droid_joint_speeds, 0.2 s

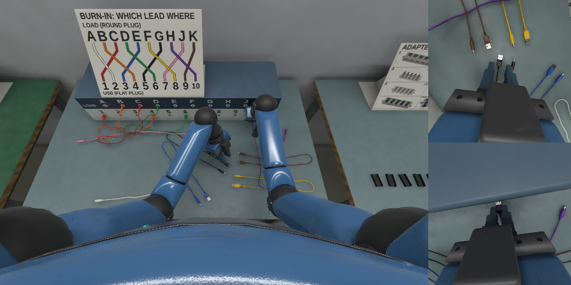R joints -5 15 89 -2 -82 5, 612 -173 57, 39 0 -92, 0 -100 0, 13. L joints -26 13 94 23 -108 -89, 422 -44 62, -20 -32 -93, -84 54 0, 26. Torso joints 696. Base. Head 0 62. Camera 95 0 803, 47 0 -88, 0 -100 0

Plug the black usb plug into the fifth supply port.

[0.01, 0.06, -0.08, 0.00, 0.02, 0.00, 1.00, 0.00, 0.00, 0.00, 0.00, 0.00, 0.00, 0.73, 0.000, 0.000, 0.000, 0.00, 0.00, 0.00]
